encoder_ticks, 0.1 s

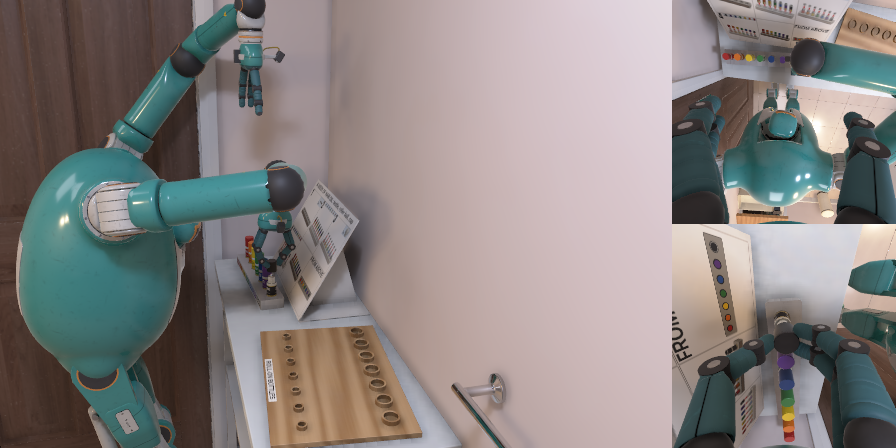R joints 99 45 -82 108 -79 82 82, 377 -50 127, -7 0 -100, -100 0 7, 17, tips 0 -17 144, 12 17 146, -12 16 146. L joints 148 37 -84 62 -42 114 -24, 340 -3 528, 0 0 -100, 0 -100 0, 126, tips 0 75 145, 12 -74 147, -12 -74 147. Torso joints 487. Base. Camera 30 -1487 723, 32 89 -32, 94 -33 3
3179,2559,1116,3277,1153,2980,2981,17,0,-17,144,12,17,146,-12,16,146,3728,2464,1091,2749,1571,3342,1775,126,0,75,145,12,-74,147,-12,-74,147,487,0,0,2048

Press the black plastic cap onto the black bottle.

3176,2545,1115,3268,1146,2974,2986,2,0,1,135,12,2,140,-12,1,140,3728,2464,1091,2749,1571,3342,1775,126,0,75,145,12,-74,147,-12,-74,147,487,0,0,2048
